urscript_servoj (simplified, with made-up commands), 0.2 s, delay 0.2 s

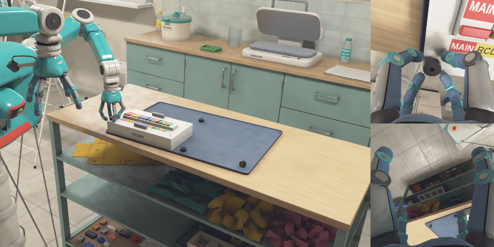R joints 129 58 -95 102 -51 87 155, 392 -150 367, 0 0 -100, 0 100 0, 126, tips 0 -73 123, 72 0 123, 0 72 123, -72 0 123. L joints 68 104 -92 133 -96 60 84, 285 428 75, 0 0 -100, 77 64 0, 37, tips 0 25 123, 25 0 123, 0 -25 123, -26 0 123. Torso joints 450. Base. Camera 969 -1023 756, -22 89 -40, 97 26 4
right: servoj([2.2443, 1.0132, -1.6666, 1.7852, -0.8828, 1.5165, 2.6971])
right: rq_move(0)
right: set_thumb([0.000, -0.073, 0.123])
right: set_index([0.072, 0.000, 0.123])
right: set_middle([0.000, 0.072, 0.123])
right: set_ring([-0.072, 0.000, 0.123])
left: servoj([1.1863, 1.8221, -1.6015, 2.3286, -1.6747, 1.0559, 1.4714])
left: rq_move(180)
left: set_thumb([0.000, 0.025, 0.123])
left: set_index([0.025, 0.000, 0.123])
left: set_middle([0.000, -0.025, 0.123])
left: set_ring([-0.026, 0.000, 0.123])
set_torso([0.450])
set_base([0.000, 0.000, 0.0000])

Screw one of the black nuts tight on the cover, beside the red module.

right: servoj([2.2462, 1.0136, -1.6656, 1.7823, -0.8811, 1.5199, 2.6957])
left: servoj([1.2763, 1.8210, -1.6952, 2.3294, -1.6761, 1.0546, 2.4417])
left: rq_move(186)
left: set_thumb([0.000, 0.022, 0.123])
left: set_index([0.022, 0.000, 0.123])
left: set_middle([0.000, -0.022, 0.123])
left: set_ring([-0.022, 0.000, 0.123])
set_torso([0.449])
set_base([0.000, 0.000, -0.0002])
